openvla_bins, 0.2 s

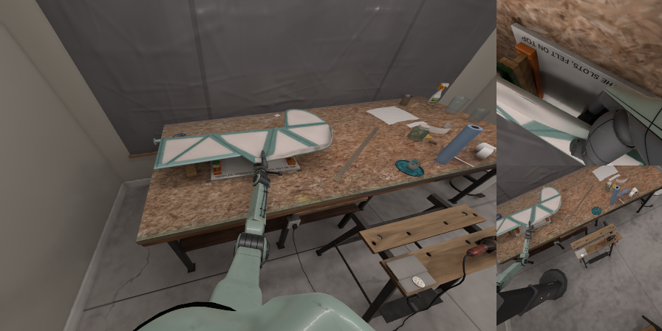R 88 -71 1038, 4 -90 43, -4 43 90, 11, tips 19 47 147, 27 76 151, 4 77 152, -17 76 147. Base. Head -46 43. Camera 1614, 0 -73 -68

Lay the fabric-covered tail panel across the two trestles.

125 139 136 128 128 127 0 128 128 128 128 128 128 128 128 128 128 128 128 128 128 128 128 128
